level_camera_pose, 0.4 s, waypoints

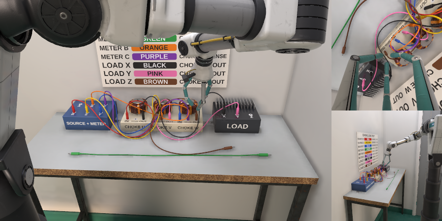R 110 488 892, -6 96 26, -14 -26 95, 26, tips 0 -19 200, 17 9 200, -17 10 199. Base. Camera 616, -2 50 87, 100 3 0
R527622473494596526486474595026t500500500i500500500m500500500 B500500500

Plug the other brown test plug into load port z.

R528614467490598515456482588025
